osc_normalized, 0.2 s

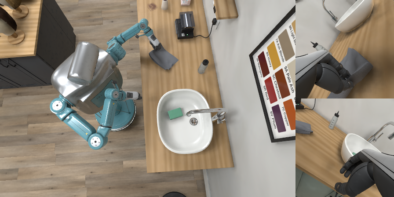R 312 116 1046, -7 12 -99, 76 65 2, 25, tips 15 26 124, 21 66 125, 4 67 125. L 141 544 941, 16 1 -99, -99 3 -16, 1, tips 15 -34 125, 22 -49 125, 3 -51 126. Camera 671 -85 2260, -22 20 -95, 75 66 -4

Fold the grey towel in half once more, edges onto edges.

[0.000, 0.000, 0.000, 0.000, 0.000, 0.000, 0.47, 0.000, 0.000, 0.000, 0.000, 0.000, 0.000, 0.000, 0.000, 0.000, 0.005, -0.002, 0.086, 0.001, 0.033, -0.013, 1.00, 0.000, 0.000, 0.000, 0.000, 0.000, 0.000, 0.000, 0.000, 0.000]
